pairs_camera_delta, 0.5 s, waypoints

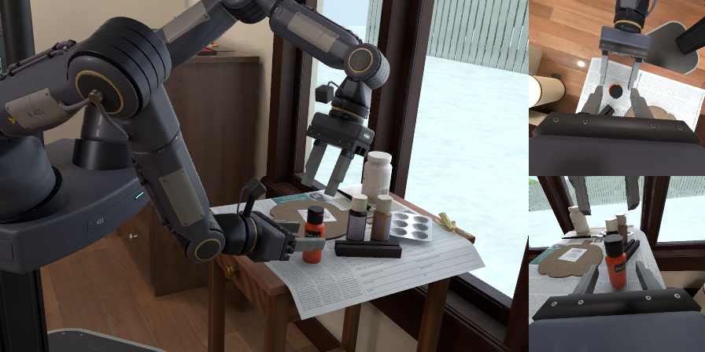R 74 108 956, 80 8 60, 55 31 -77, 65. L 99 15 937, -37 93 5, -64 -30 71, 47. Camera 484, 5 -94 -34

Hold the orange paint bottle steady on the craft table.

R: position x=+20 y=+2 z=+15 rotation rx=-0.1 ry=+0.1 rz=+0.0 | L: position x=+0 y=+4 z=+2 rotation rx=-0.4 ry=+1.8 rz=+0.4
